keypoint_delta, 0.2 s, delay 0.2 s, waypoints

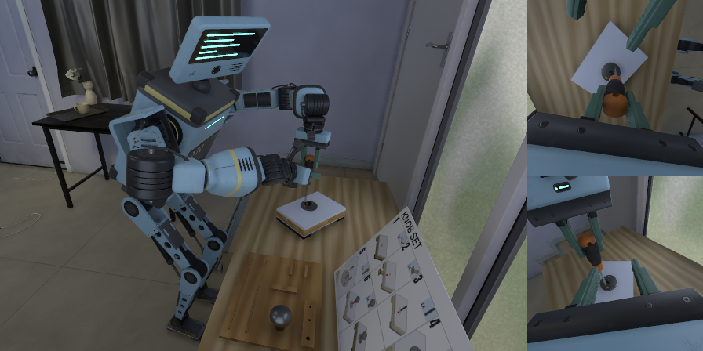R 158 448 873, 62 38 69, 76 -8 -64, 52. L 174 456 965, 0 100 -1, -90 0 44, 32. Base. Camera 692, 1 47 88, 100 -3 0

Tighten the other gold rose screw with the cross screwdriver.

R500500500499501500500500502 L499500499531500470473500535 B500500500
